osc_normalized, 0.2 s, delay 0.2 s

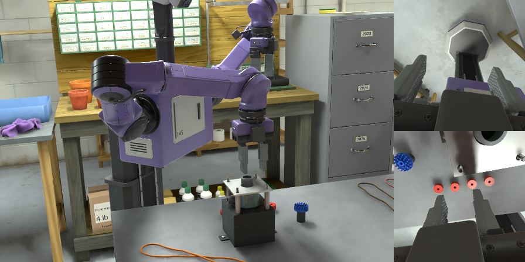R 455 -220 145, 1 1 -100, -72 -69 -1, 40. L 324 153 322, 0 0 -100, 0 -100 0, 94. Base. Camera 920 -1253 550, -50 82 -26, 86 51 -4

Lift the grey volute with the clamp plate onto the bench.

[0.043, -0.167, -0.010, 0.000, 0.000, 0.000, 0.08, 0.000, 0.000, 0.000, 0.000, 0.000, 0.000, -1.00, 0.000, 0.000, 0.000]
